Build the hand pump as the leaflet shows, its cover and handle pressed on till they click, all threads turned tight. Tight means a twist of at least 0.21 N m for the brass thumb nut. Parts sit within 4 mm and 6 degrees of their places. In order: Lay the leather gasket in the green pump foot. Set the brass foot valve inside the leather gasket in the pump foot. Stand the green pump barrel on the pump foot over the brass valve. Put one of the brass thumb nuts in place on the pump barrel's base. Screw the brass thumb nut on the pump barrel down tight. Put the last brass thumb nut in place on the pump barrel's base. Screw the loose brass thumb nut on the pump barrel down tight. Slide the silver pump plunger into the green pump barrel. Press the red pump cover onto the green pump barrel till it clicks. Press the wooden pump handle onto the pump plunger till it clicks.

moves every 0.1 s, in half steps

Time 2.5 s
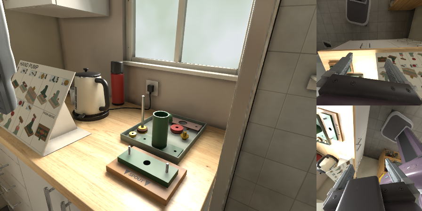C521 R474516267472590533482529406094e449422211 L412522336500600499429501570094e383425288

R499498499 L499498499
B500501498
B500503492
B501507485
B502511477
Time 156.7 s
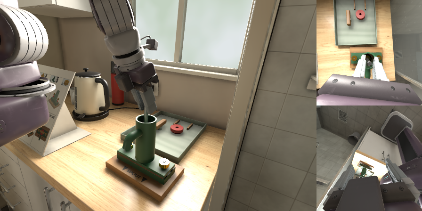C521 R454516238526590535404529497094e393424250 L500543356528591529571501429023e451430338

hold
hold
L498496499
L495482497
L492470497
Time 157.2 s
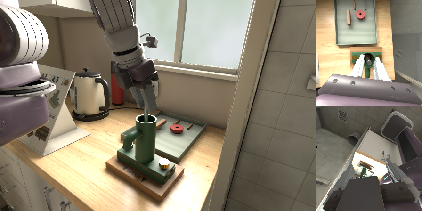C521 R454516238526590535404529497094e393424250 L499541355528592529571500429030e450428338

L500470512
L512482534501496498513
L527518562502492497500
L538550581504490498515
L542564591505486496500
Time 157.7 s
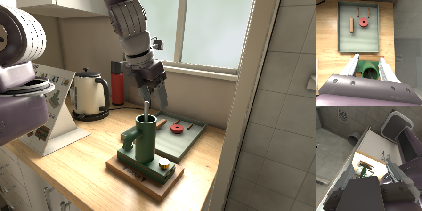C521 R453516238526590535404529497094e393424250 L505543367528591531574500433058e455431342

L543566592506484494514
L543564592506482494500
L542564591508482495500
L542564591508484495500
L543562589508486495500
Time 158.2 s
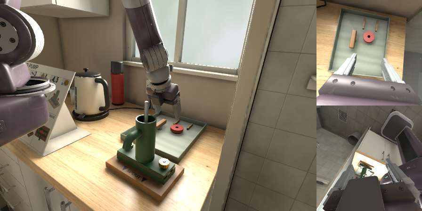C521 R454516238526590535404529497094e393424250 L518564394525588540584500446072e472450355

L540558582506488494500
L534552574506490494500
L525538554505492496500
L516522534
L506508516
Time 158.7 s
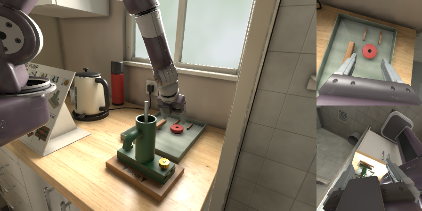C521 R454516238526590535404529497094e393424250 L526575409524587544588500452072e481465366

L502500504
hold
hold
L501510506
L506524513500498500500
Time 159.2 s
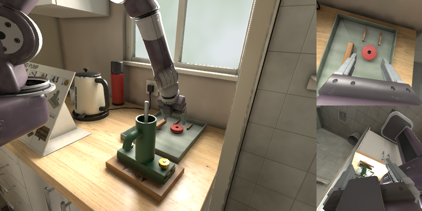C521 R454516238526590535404529497094e393424250 L527577410524586544588500452072e482467366

L510538518
L512544522
L511542524
L509536520
L506526513
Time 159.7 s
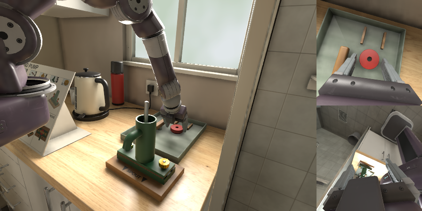C521 R454516238526590535404529497094e393424250 L530588416523587544588500453072e486478371

L504516509
hold
hold
hold
hold
L498498499500500500460
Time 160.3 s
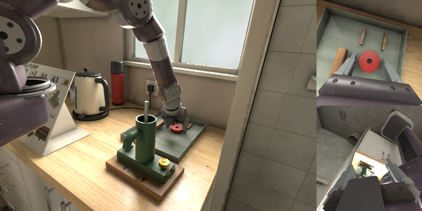C521 R454516238526590535404529497094e393424250 L531590417524586544588500453072e487481372

L498498499500500500460
L497498498500500500460
L497498498500500500490
L498496499500500500490
L498480499500500500490
L498458496
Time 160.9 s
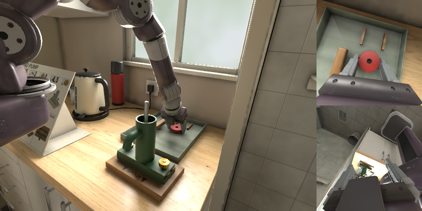C521 R454516238526590535404529497094e393424250 L531589417524587544588500453058e487479372

L491432487
L485412476
L481398467
L480390461500500500500
L479388458500502500500
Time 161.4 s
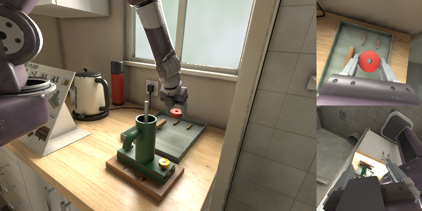C521 R454516238526590535404529497094e393424250 L527565410524586545588500453058e480458365

L477388457
L476388456
L474390452
L468400442
L463412429499502502500
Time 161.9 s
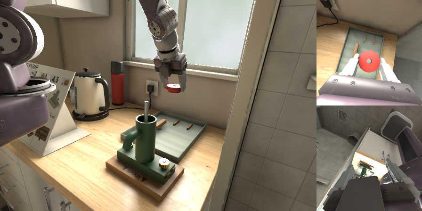C521 R454516238526590535404529496094e393424250 L521536397525586544588500452058e466434353

L456432413e433448445
L450454399
L448476396
L447496393497502501500
L448508396
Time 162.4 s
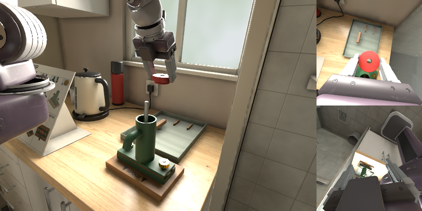C521 R454516238526590535404529497094e393423250 L508526371525586544587500450058e447424340

L451518405
L464522430
L478524457
L489516481
hold
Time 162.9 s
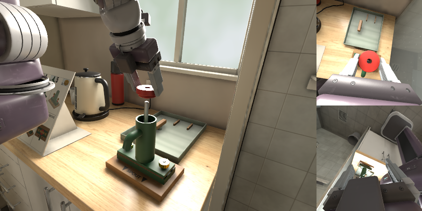C521 R454516238526590535404529497094e393423250 L499531356525586544587500450058e444425336

hold
hold
L498504499
L499512497
L501514498
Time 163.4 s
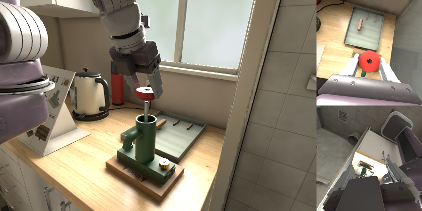C521 R454516238526590535404529497094e393423250 L499532355525587543587500450058e446426336

L500514500
L498514499
L498512499
L498506499
L497502501
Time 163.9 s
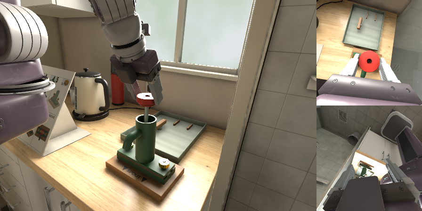C521 R454516238526590535404529497094e393423250 L499536355525587543587500450058e449427335

hold
hold
hold
hold
L498518499
L498538499
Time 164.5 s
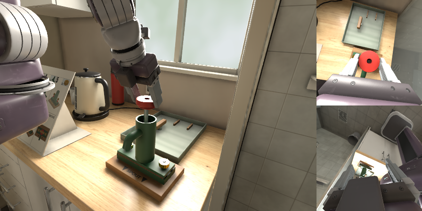C521 R453516238526590535404529497094e393423250 L499539355525586544587500450058e450428335

L500546500e545524493
L500546500e546524494
L498536499
L498522499
L498512499
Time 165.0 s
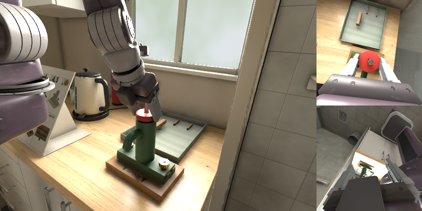C521 R453516238526590535404529497094e393424250 L499548355525586544587500450058e459434334

L498510499
hold
hold
L501506498
L501510498
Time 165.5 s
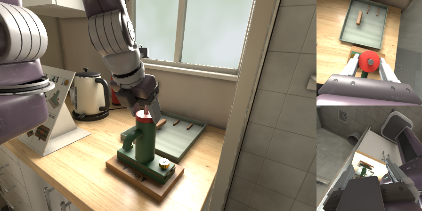C521 R453516238526590535404529497094e393424250 L499549355525586545587500450058e460435333

L501514498
L501516498
L500516500
hold
hold
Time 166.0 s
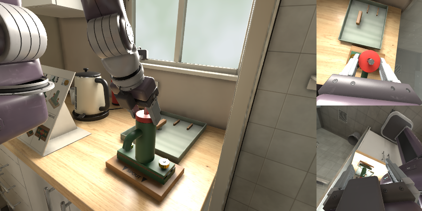C521 R453516238526590535404529497094e393424250 L499550355526586545587500450058e461436333

hold
L500502500
L500494500
hold
hold
hold
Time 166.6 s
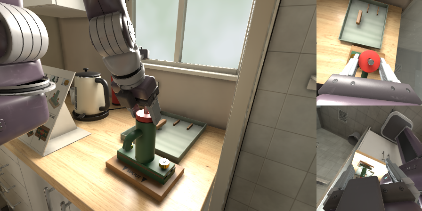C521 R454516238526590535404529497094e393424250 L499549355525586544587500450058e460435334

L501500498
L500504500
L501504498
hold
hold
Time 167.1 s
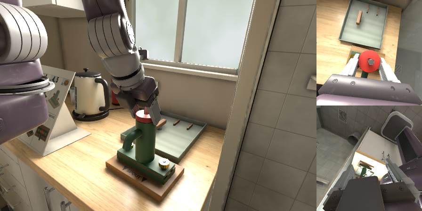C521 R453516238526590535404529497094e393424250 L499550355525586544587500450058e461435333

L501500498
hold
L500498500
hold
hold
hold
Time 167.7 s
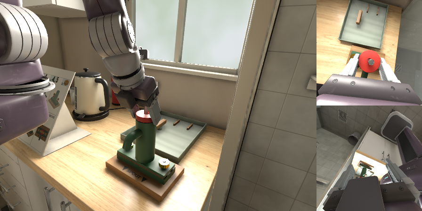C521 R454516238526590535404529497094e393424250 L499550355525586544587500450058e460435333

L501500498500500500515
hold
L500498500
hold
L497488501
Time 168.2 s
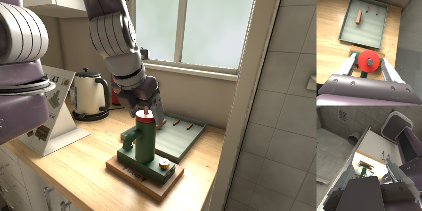C521 R454516238526590535404529497094e393424250 L499549355525586544587500450073e460435333

L497472501
L500464504
L503468514
L503478514
L500490507
